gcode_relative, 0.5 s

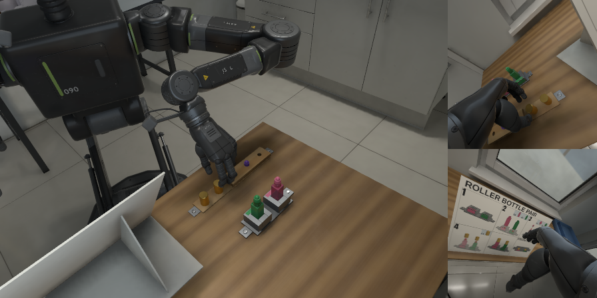R 453 -138 283, 0 0 -100, 100 0 0, 96, tips 15 -12 123, 21 106 124, 4 106 125, -13 107 122, -28 104 102. L 430 234 62, 0 0 -100, -92 -40 0, 35, tips 15 -22 124, 24 -72 125, 6 -72 125, -10 -40 66, -21 -40 60. Base. Camera 944 115 641, -70 20 -69, 35 93 -9

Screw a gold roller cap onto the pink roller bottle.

T2 G91 G1 X0.6 Y1.2 Z-26.1 A0.0 B0.0 C0.5 S14.0
T2 M100 (thumb) 0.0 -12.1 -1.1
T2 M100 (index) 0.1 7.7 0.0
T2 M100 (middle) 0.0 8.7 -0.9
T2 M100 (ring) -0.1 0.0 -1.3
